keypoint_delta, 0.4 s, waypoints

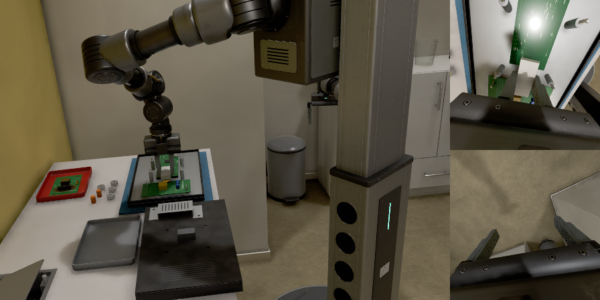R 385 620 1816, 0 100 0, -99 0 12, 110. L -227 588 1313, 0 100 0, 100 0 9, 30. Base. Camera 645, -2 37 93, 100 6 0

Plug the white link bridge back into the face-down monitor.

R500500500 L501506500469500497529499503 B500500500
